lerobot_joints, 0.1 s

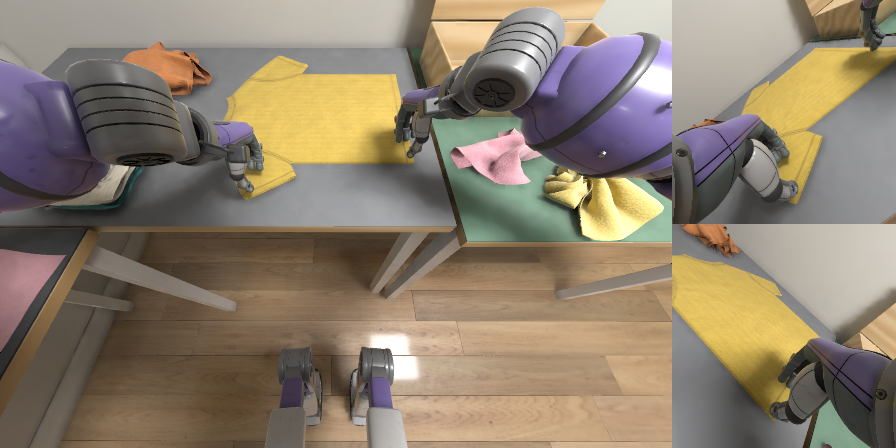R joints 100 52 -65 117 -129 74 -133, 548 -145 34, 0 0 -100, 96 26 0, 30, tips 15 24 124, 21 69 125, 4 69 125, -12 70 122. L joints 114 61 -86 137 46 -79 75, 466 156 34, 0 0 -100, -100 8 0, 36, tips 14 -21 124, 21 -72 125, 4 -72 125, -12 -73 122. Torso joints 279. Base. Head 0 62. Camera 188 0 361, 47 0 -88, 0 -100 0
{"right_j1.pos": 99.7, "right_j2.pos": 51.9, "right_j3.pos": -65.5, "right_j4.pos": 117.4, "right_j5.pos": -128.9, "right_j6.pos": 74.4, "right_j7.pos": -133.0, "right_grip.pos": 31, "right_thumb_x.pos": 15.1, "right_thumb_y.pos": 24.3, "right_thumb_z.pos": 124.5, "right_index_x.pos": 20.9, "right_index_y.pos": 69.5, "right_index_z.pos": 125.4, "right_middle_x.pos": 4.1, "right_middle_y.pos": 69.2, "right_middle_z.pos": 125.4, "right_ring_x.pos": -12.4, "right_ring_y.pos": 70.1, "right_ring_z.pos": 121.7, "left_j1.pos": 114.4, "left_j2.pos": 61.0, "left_j3.pos": -86.3, "left_j4.pos": 137.0, "left_j5.pos": 46.3, "left_j6.pos": -78.7, "left_j7.pos": 74.7, "left_grip.pos": 37, "left_thumb_x.pos": 14.4, "left_thumb_y.pos": -21.4, "left_thumb_z.pos": 124.1, "left_index_x.pos": 20.9, "left_index_y.pos": -71.9, "left_index_z.pos": 125.3, "left_middle_x.pos": 4.1, "left_middle_y.pos": -72.0, "left_middle_z.pos": 125.2, "left_ring_x.pos": -12.4, "left_ring_y.pos": -72.7, "left_ring_z.pos": 121.6, "t1.pos": 279.1, "forward.pos": 0.0, "left.pos": 0.0, "turn_left.pos": 0.0, "pan.pos": 0.0, "tilt.pos": 62.0}

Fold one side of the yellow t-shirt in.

{"right_j1.pos": 99.0, "right_j2.pos": 51.8, "right_j3.pos": -65.8, "right_j4.pos": 117.0, "right_j5.pos": -129.6, "right_j6.pos": 73.6, "right_j7.pos": -133.1, "right_grip.pos": 31, "right_thumb_x.pos": 15.1, "right_thumb_y.pos": 24.4, "right_thumb_z.pos": 124.5, "right_index_x.pos": 20.9, "right_index_y.pos": 69.5, "right_index_z.pos": 125.4, "right_middle_x.pos": 4.1, "right_middle_y.pos": 69.2, "right_middle_z.pos": 125.4, "right_ring_x.pos": -12.5, "right_ring_y.pos": 70.0, "right_ring_z.pos": 121.8, "left_j1.pos": 113.6, "left_j2.pos": 60.9, "left_j3.pos": -86.7, "left_j4.pos": 136.6, "left_j5.pos": 45.3, "left_j6.pos": -78.2, "left_j7.pos": 74.8, "left_grip.pos": 37, "left_thumb_x.pos": 14.5, "left_thumb_y.pos": -21.1, "left_thumb_z.pos": 124.2, "left_index_x.pos": 20.9, "left_index_y.pos": -71.8, "left_index_z.pos": 125.2, "left_middle_x.pos": 4.1, "left_middle_y.pos": -72.1, "left_middle_z.pos": 125.2, "left_ring_x.pos": -12.4, "left_ring_y.pos": -72.6, "left_ring_z.pos": 121.7, "t1.pos": 279.1, "forward.pos": 0.1, "left.pos": 0.0, "turn_left.pos": 0.0, "pan.pos": 0.0, "tilt.pos": 62.0}
